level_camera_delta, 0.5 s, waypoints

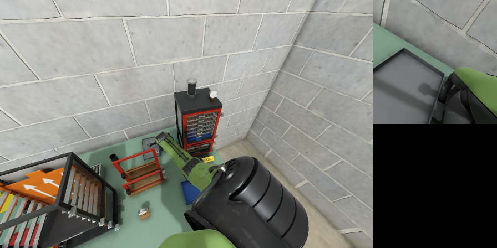R -193 750 545, -5 100 -2, -32 0 95, 29, tips 16 17 107, 16 77 107, 7 44 75, -10 40 66. Base. Head -48 44. Camera 1466, 0 70 72, 100 0 0

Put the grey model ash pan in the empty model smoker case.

R500501500500500500490t501506500i501490500m500500500r500500500
